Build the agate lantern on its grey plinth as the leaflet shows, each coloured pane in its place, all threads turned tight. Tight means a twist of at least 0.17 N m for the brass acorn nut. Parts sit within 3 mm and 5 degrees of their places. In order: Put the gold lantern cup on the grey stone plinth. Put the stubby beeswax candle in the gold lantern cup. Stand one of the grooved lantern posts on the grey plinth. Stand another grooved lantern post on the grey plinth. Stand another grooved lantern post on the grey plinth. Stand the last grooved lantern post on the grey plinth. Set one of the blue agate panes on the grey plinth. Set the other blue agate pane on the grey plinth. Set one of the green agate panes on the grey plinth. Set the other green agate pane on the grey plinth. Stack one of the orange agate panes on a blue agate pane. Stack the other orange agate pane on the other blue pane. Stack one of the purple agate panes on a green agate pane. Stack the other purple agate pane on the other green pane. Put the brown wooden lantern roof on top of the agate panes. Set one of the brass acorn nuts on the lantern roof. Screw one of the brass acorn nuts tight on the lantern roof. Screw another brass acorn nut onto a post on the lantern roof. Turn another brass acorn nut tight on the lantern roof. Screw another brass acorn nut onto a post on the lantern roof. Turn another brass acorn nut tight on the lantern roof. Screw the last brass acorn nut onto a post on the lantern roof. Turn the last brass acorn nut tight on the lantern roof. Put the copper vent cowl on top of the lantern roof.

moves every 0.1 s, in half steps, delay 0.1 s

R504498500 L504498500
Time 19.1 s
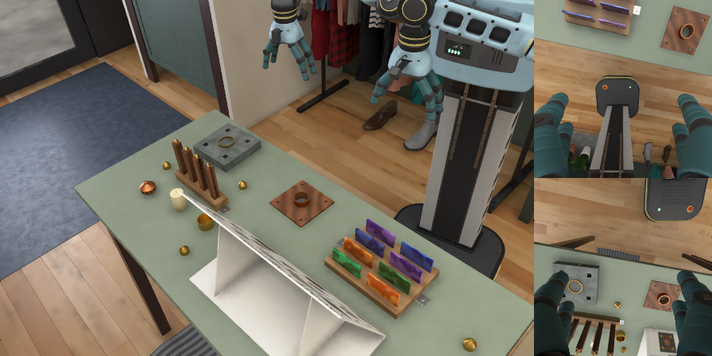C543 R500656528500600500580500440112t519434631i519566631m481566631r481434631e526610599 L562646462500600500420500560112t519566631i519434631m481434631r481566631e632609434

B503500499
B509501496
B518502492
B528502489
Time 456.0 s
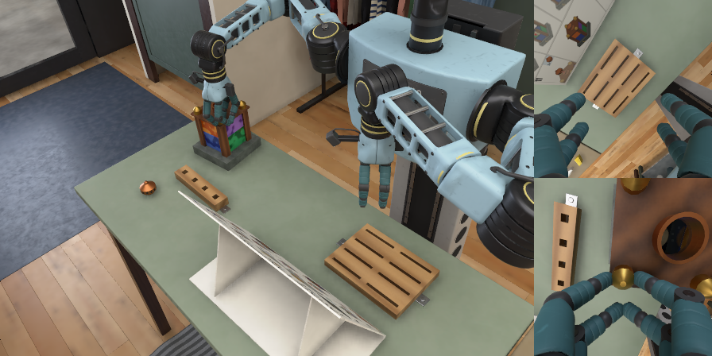C543 R452683511501600499564500577019t518483631i519518631m481506627r481494627e506622566 L538662416500600500517500599079t519548631i519452631m481452631r481548631e574619350

R481498490500662500500e480498494
R480498494500662500500e482498494
R480498500500662502500e486500495
R479498506500660502500e492496497
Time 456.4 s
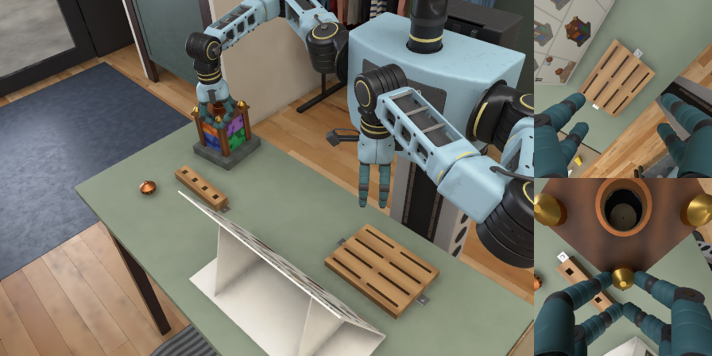C543 R448683510500600498599500487019t518483631i519518631m481506627r481494627e502622565 L538662416500600500517500599079t519548631i519452631m481452631r481548631e574619350

R483498511500660502500e494498497
R485498515500660500500e494500497
R488498519500660500500
R492498521500660500500
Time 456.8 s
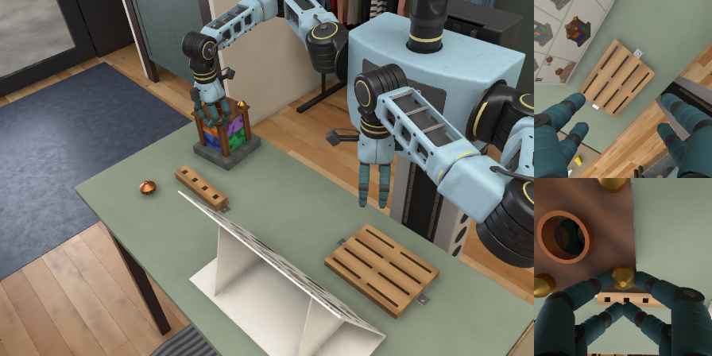C543 R445683511499600499562500421019t518483631i519518631m481506627r481494627e502622565 L538662416500600500517500599079t519548631i519452631m481452631r481548631e574619350

R498498524500662500500
R502498522500654500500e514494505
R505496516500612500500
R505496509500554500500t500510496i500484494m500494497r500506497
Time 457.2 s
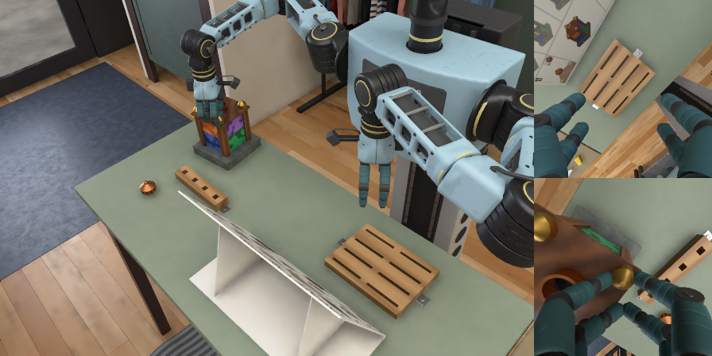C543 R445683515499600500480500402019t518483631i519518631m481506627r481494627e503620565 L538662416500600500517500599079t519548631i519452631m481452631r481548631e574619350

R503496494500476500500t500504499i500494498m500498499r500502499
R501496484500412500500t500499500i500501500m500501500r500499500
R502496478500368502500t500497500i500503500m500503500r500497500e488508497
R506496476500350502500t500497500i500504500m500503500r500497500e488512497
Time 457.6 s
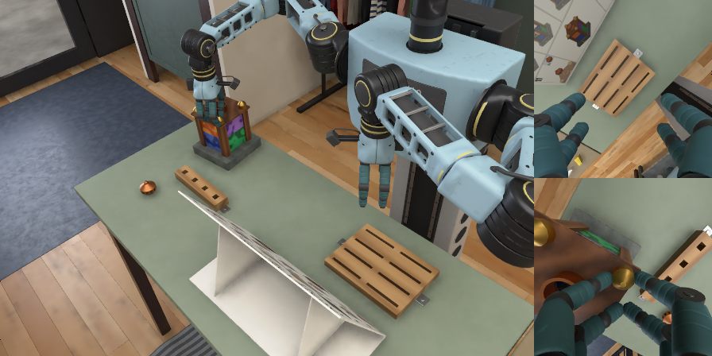C543 R445683514499600500492500400021t518482631i519519631m481507627r481493627e503620565 L538662416500600500517500599079t519548631i519452631m481452631r481548631e574619350

R512498479500342502500e492508497
R516498481502340500500i500501500m500503501r500497501e494506499
R520498484502340500500i500499500m500508502r500492502e500504502
R523498486500340500500i500499500m500510503r500491503e504502502
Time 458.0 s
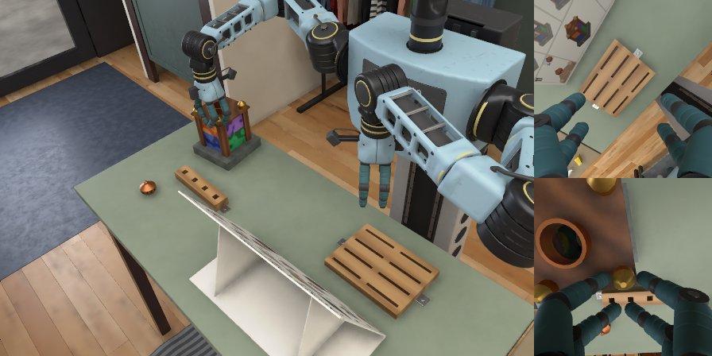C543 R446683511499600499579500438027t518479631i519522631m481511628r481489627e502622565 L538662416500600500517500599079t519548631i519452631m481452631r481548631e574619350

R527500492500340500500m500509503r500491503e508504503
R528498497500340500500m500506502r500494502e510502503
R528498502500340500500m500504501r500496501e517502508
R525498508500340500500r500497501e519502508
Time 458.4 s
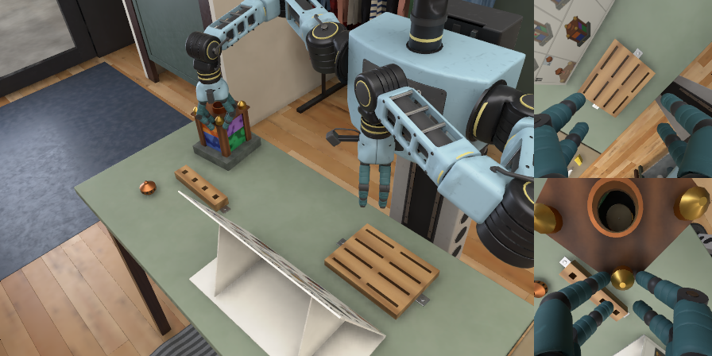C543 R450683510500600498599500512026t518479631i519521631m481519630r481481630e503622565 L538662416500600500517500599079t519548631i519452631m481452631r481548631e574619350

R523500514500340500500t500499500e521502508
R519500516500338500500e518502506
R514500519500340500500e518502506
R510500521500348500500e518502506
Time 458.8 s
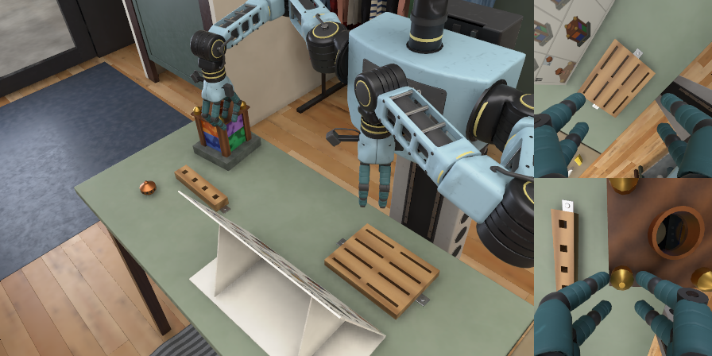C543 R453683512502600499553500585027t518478631i519521631m481521631r481479631e506622566 L538662416500600500517500599079t519548631i519452631m481452631r481548631e574619350

R509498517500390500500
R505498509500438500500
hold
hold
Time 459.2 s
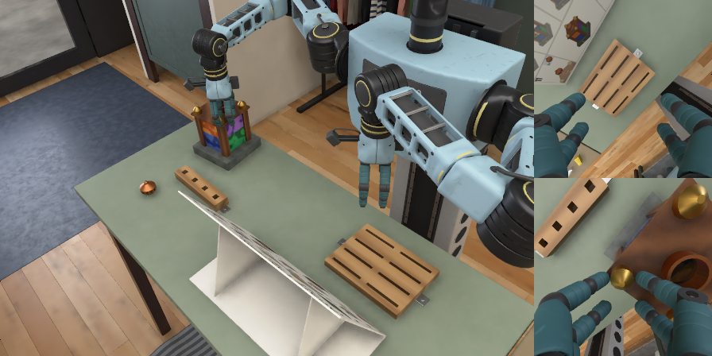C543 R454683514502600500498500600027t518478631i519521631m481521631r481479631e508623567 L538662416500600500517500599079t519548631i519452631m481452631r481548631e574619350

hold
hold
Rt500505500i500496500m500496500r500505500
hold
Rt500505500i500496500
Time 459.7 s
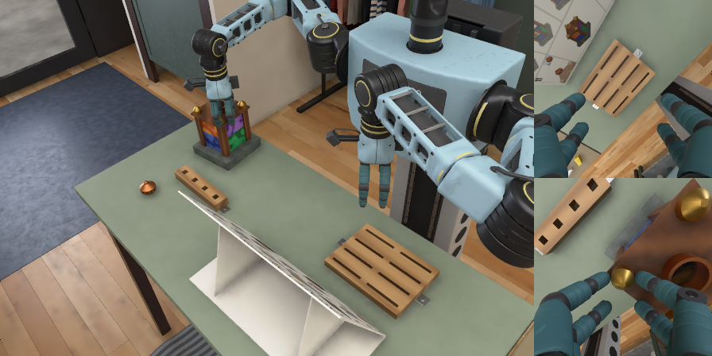C543 R454683514502600500496500600023t518480631i519520631m481520631r481480631e508623567 L538662416500600500517500599079t519548631i519452631m481452631r481548631e574619350

Rt500499500i500501500m500496500r500504500
Rt500503499i500497499m500498499r500503499
Rt500508497i500488496m500491497r500510496
Rt500513495i500480492m500484493r500517492
Rt500514494i500479491m500483492r500517492
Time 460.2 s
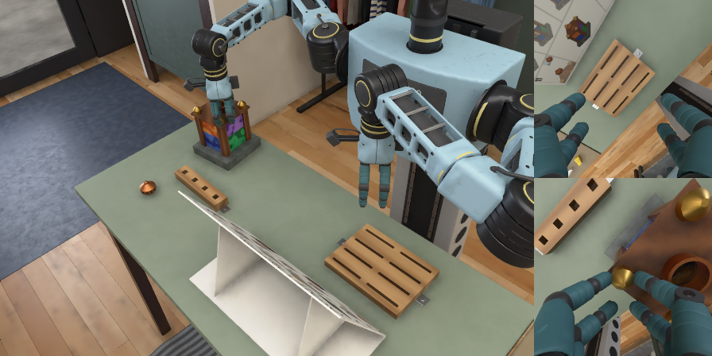C543 R454683514502600500497500600019t518482631i519518631m481513629r481488629e508623567 L538662416500600500517500599079t519548631i519452631m481452631r481548631e574619350

R504498500500508502500t500515494i500479491m500487494
R503496492500548502500t500514495m500491496r500508496
R499496486500596500500
R496496480500634500500e482502496
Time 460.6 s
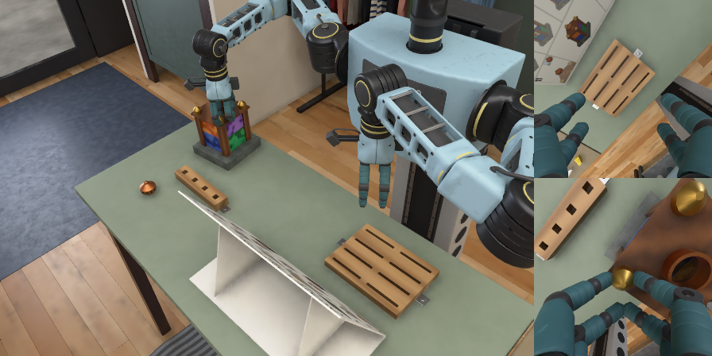C543 R454684514502600500510500600018t518483630i519517630m481506627r481495626e508622567 L538662416500600500517500599079t519548631i519452631m481452631r481548631e574619350

R490496479500652500500
R486496481500658500500
R483496484500660502500e480500494
R481496490500660502500e482500494
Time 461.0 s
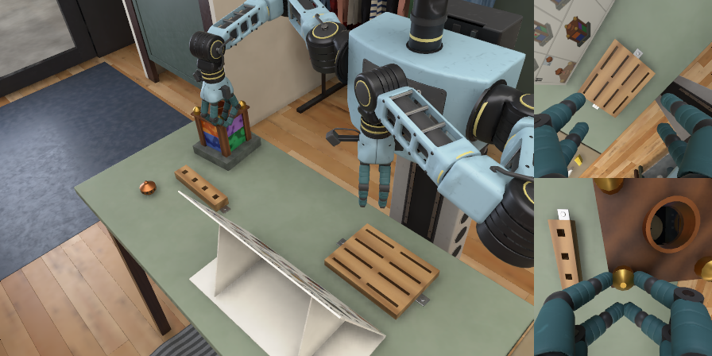C543 R452683511502600499580500560018t518483630i519517631m481506627r481495626e505622566 L538662416500600500517500599079t519548631i519452631m481452631r481548631e574619350

R480496494500660502500e484502495
R480496500500660500500e484502495
R479496506500660500500
R481496510500660500500
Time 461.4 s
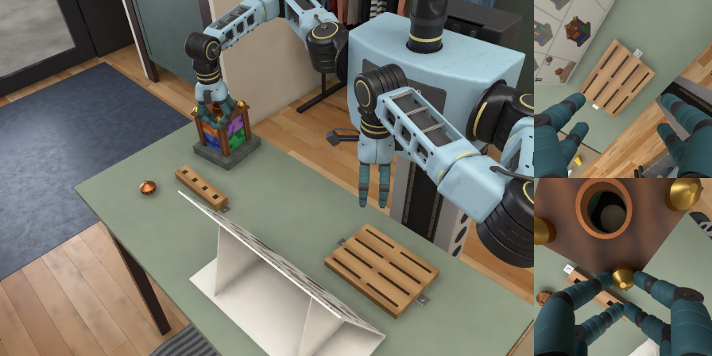C543 R447684510500600498594500465018t518483630i519517631m481506627r481495626e502622565 L538662416500600500517500599079t519548631i519452631m481452631r481548631e574619350

R485496515500660500500
R488496519500660500500e502494500
R492496521500660500500e504496500
R498496522500660500500e506498501
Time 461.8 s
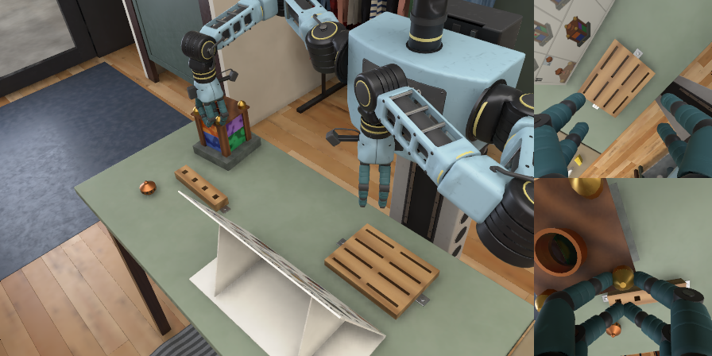C543 R445684512499600499543499409018t518483630i519517631m481506627r481495626e502621565 L538662416500600500517500599079t519548631i519452631m481452631r481548631e574619350

R502496522502652500500e510494503
R505496516500612500500e506498501
R503496508500556500500t500510496i500484494m500493497r500506497
R502496496500478500500t500503499i500494498m500498499r500502499
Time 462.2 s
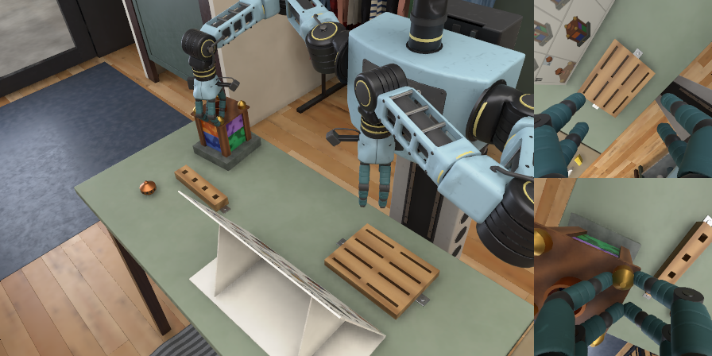C543 R445684516498600500469500405018t518483630i519517631m481506627r481495626e503620565 L538662416500600500517500599079t519548631i519452631m481452631r481548631e574619350

R501496486500412500500t500499500i500501500m500501500r500499500
R504496478502368500500t500497500i500503500m500503500r500497500e486508497
R506496476500348500500t500497500i500503500m500503500r500497500e490510499
R512496477500342500500e492510499
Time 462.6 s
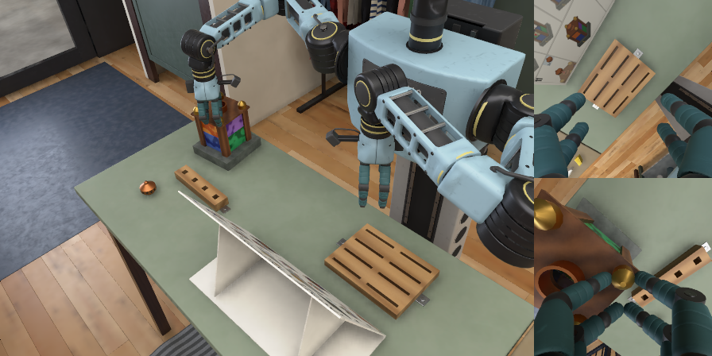C543 R445683513498600500513500401023t518480631i519520631m481509627r481493627e503621565 L538662416500600500517500599079t519548631i519452631m481452631r481548631e574619350

R516498479500340500500m500502500e492506497
R520498484500340500500m500506502r500493502e498504500
R523498488500340500500m500508503r500491503e504504502
R527498492500340502500m500509503r500490503e510502503
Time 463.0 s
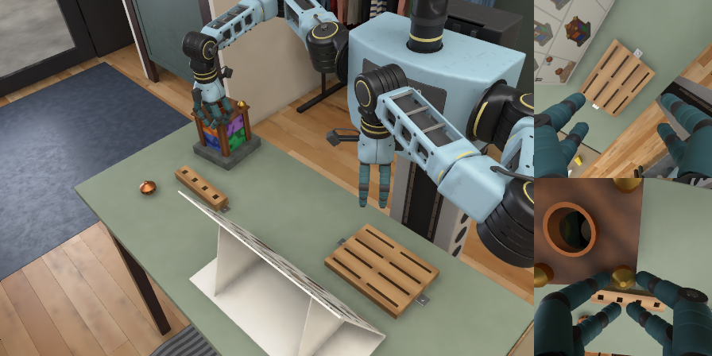C543 R447683510499600498585500448026t518479631i519521631m481512628r481489627e502622565 L538662416500600500517500599079t519548631i519452631m481452631r481548631e574619350

R526498496500340502500m500507502r500492503e514502505
R526498502500340500500t500499500e514502505
R525498508500340500500m500503501e514502503
R523498512500340500500e518504506
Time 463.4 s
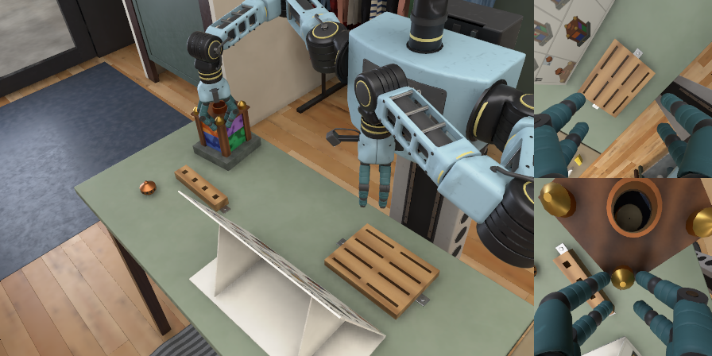C543 R450683510501600498594500533026t518479631i519521631m481520630r481480631e503622565 L538662416500600500517500599079t519548631i519452631m481452631r481548631e574619350

R521500516500338500500r500499500
R516500520500338500500
R512500523500340500500e520500506
R506500523500342500500e516504505
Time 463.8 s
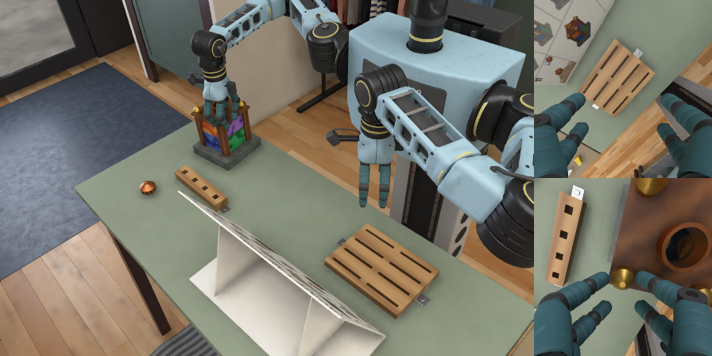C543 R453683513502600499533500594027t518478631i519521631m481521631r481479631e506622566 L538662416500600500517500599079t519548631i519452631m481452631r481548631e574619350

R502498522500352500500e514506505
R501498516500392500500
hold
R502500504500474502500
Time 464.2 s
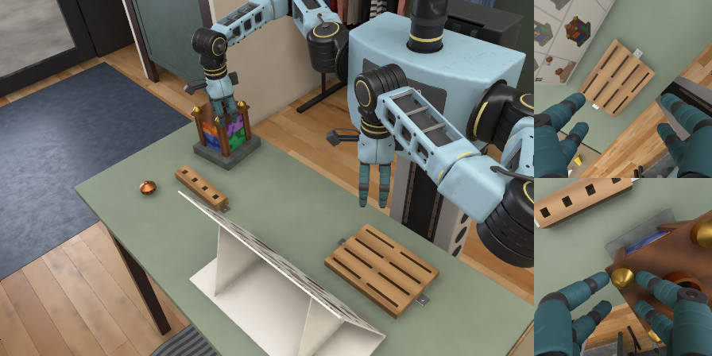C543 R453683516502600501460500592027t518478631i519521631m481521631r481479631e509623567 L538662416500600500517500599079t519548631i519452631m481452631r481548631e574619350

hold
R502498500
R502498500500500500500
hold
Rt500504500i500495500m500495500r500504500
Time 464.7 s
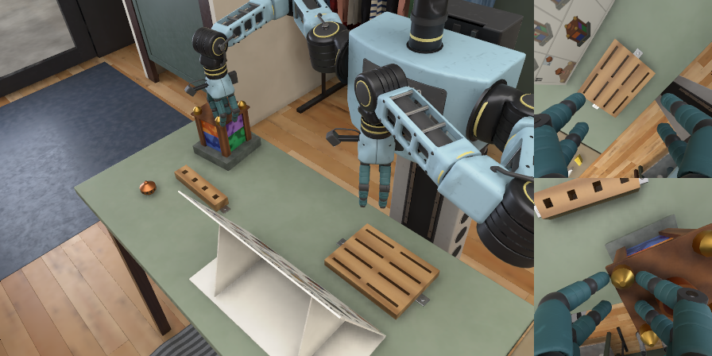C543 R453683516501600500454500589027t518478631i519521631m481521631r481479631e509623567 L538662416500600500517500599079t519548631i519452631m481452631r481548631e574619350

hold
Rt500504500r500504500
Rt500499500i500501500m500496500r500504500
Rt500503499i500495498m500496499r500504499
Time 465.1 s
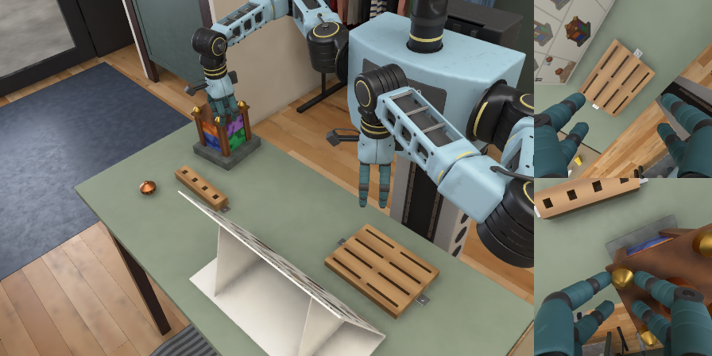C543 R453683516502600501454500589022t518481631i519519631m481517631r481483631e509623567 L538662416500600500517500599079t519548631i519452631m481452631r481548631e574619350

Rt500508497i500486495m500489496r500511496
Rt500514495i500479491m500483492r500517492
Ri500479491m500483492r500516492
R504496498500508500500t500514495i500479491r500511495
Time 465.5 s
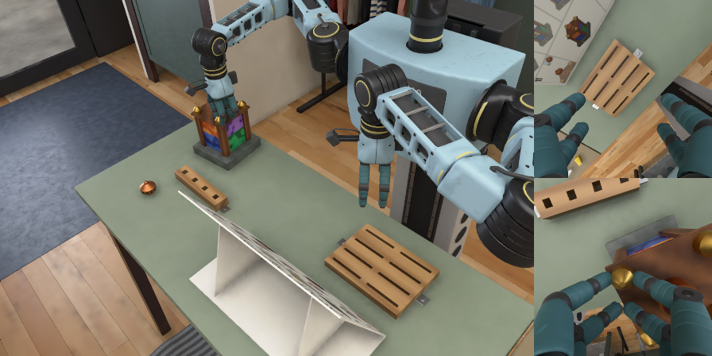C543 R453684516502600501454500589019t518482630i519517631m481506627r481493627e509623567 L538662416500600500517500599079t519548631i519452631m481452631r481548631e574619350

R505496492500544500500m500491496
R507496487500586500500i500479491
R506496482500616500500e490500497
R504496478500632500500e490502499
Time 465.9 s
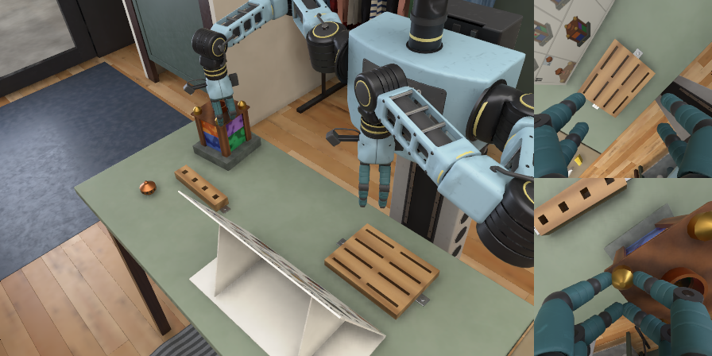C543 R453684515502600500481500598018t518482630i519517631m481505627r481494627e509622567 L538662416500600500517500599079t519548631i519452631m481452631r481548631e574619350

R498496478500638500500e484502497
R494496479500640502500e482500494
R492496481500642502500e482500494
R487496483500642500500e480500494
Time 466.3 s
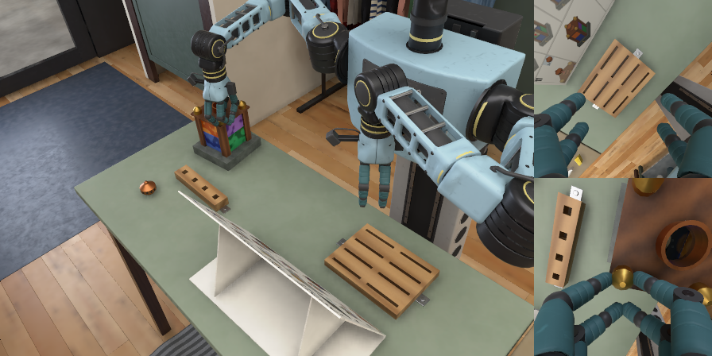C543 R453683512502600499554500584018t518483630i519517631m481505627r481494627e506623566 L538662416500600500517500599079t519548631i519452631m481452631r481548631e574619350

R485496487500642500500e480500494
R485496491500634500500e481498492
R488498495500596500500e486498495
R496498498500554502500
